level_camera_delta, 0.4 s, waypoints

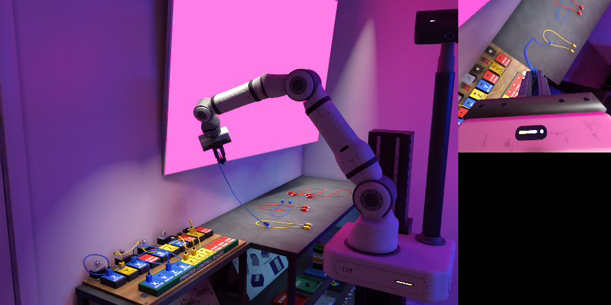R -30 308 1586, 25 88 40, 94 -32 12, 11. Base. Camera 654, 0 18 98, 100 0 0

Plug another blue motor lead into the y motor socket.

R397601429513548513489 B500500500
